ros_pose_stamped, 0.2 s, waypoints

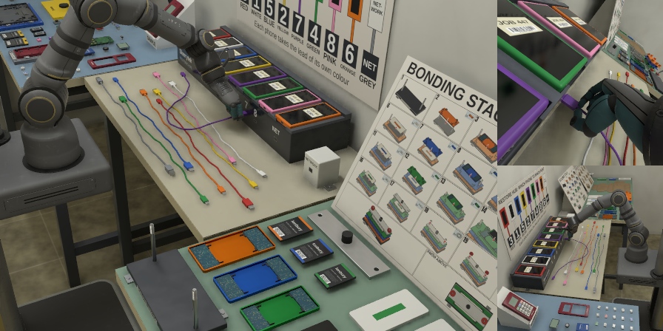R 525 -86 28, 25 9 -96, 2 -100 -9, 0, tips 14 31 89, 16 47 90, 6 37 57. Base. Camera -147 -1376 802, 41 74 -54, 88 -47 2
pose: {position: {x: 0.5251, y: -0.0857, z: 0.0279}, orientation: {x: -0.991, y: -0.003, z: -0.124, w: 0.045}}
gripper: {position: 0.0000}
thumb: {thumb_x: 0.0142, thumb_y: 0.0310, thumb_z: 0.0894}
index: {index_x: 0.0156, index_y: 0.0474, index_z: 0.0904}
middle: {middle_x: 0.0057, middle_y: 0.0370, middle_z: 0.0568}
base: {forward: 0.0000, left: 0.0000, turn_left: 0.000}

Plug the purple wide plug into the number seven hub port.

pose: {position: {x: 0.5175, y: -0.0848, z: 0.0388}, orientation: {x: -0.991, y: -0.004, z: -0.125, w: 0.045}}
gripper: {position: 0.0130}
thumb: {thumb_x: 0.0148, thumb_y: 0.0219, thumb_z: 0.0920}
index: {index_x: 0.0145, index_y: 0.0582, index_z: 0.0916}
middle: {middle_x: 0.0047, middle_y: 0.0363, middle_z: 0.0617}
base: {forward: 0.0000, left: 0.0005, turn_left: 0.000}
